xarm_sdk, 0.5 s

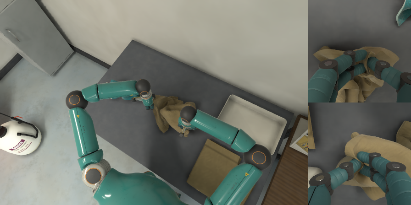R 463 -45 135, 4 0 -100, -1 100 0, 0, tips 0 -6 145, 12 4 147, -12 6 146. L 508 189 131, 1 -3 -100, 88 48 0, 0, tips 0 19 143, 12 3 145, -12 3 143. Base. Camera 171 -95 1170, 32 24 -92, 40 -91 -10
right.set_servo_cartesian([462.7, -44.6, 134.6, -179.8, 2.3, -179.6])
right.set_gripper_position(0)
right.move_thumb(0.0, -5.9, 144.5)
right.move_index(11.5, 4.1, 146.7)
right.move_middle(-11.5, 5.6, 146.1)
left.set_servo_cartesian([508.2, 188.8, 130.8, -179.9, 2.0, 118.9])
left.set_gripper_position(0)
left.move_thumb(0.0, 19.4, 143.2)
left.move_index(11.5, 3.3, 145.1)
left.move_middle(-11.5, 3.5, 143.2)
base.move(0.0, 0.0, 0.0)

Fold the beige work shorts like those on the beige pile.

right.set_servo_cartesian([464.9, -53.8, 192.2, -180.0, 7.0, -178.1])
right.move_thumb(0.0, 22.1, 126.5)
right.move_index(11.5, -20.4, 132.2)
right.move_middle(-11.5, -16.7, 132.7)
left.set_servo_cartesian([508.0, 204.6, 188.6, -179.9, 6.9, 123.3])
left.move_thumb(0.0, -5.6, 131.3)
left.move_index(11.5, 23.1, 132.5)
left.move_middle(-11.5, 18.4, 133.9)
